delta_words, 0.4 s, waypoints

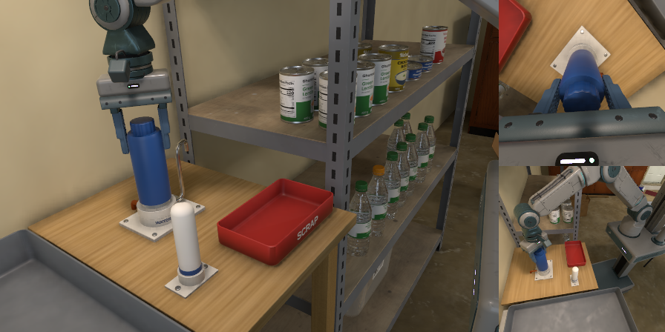R -194 261 659, 0 100 0, -99 0 -16, 58. Base. Camera 418, -2 43 90, 100 6 0

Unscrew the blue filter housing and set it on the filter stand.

R right 1 tipaway 0 close 10 B500500500
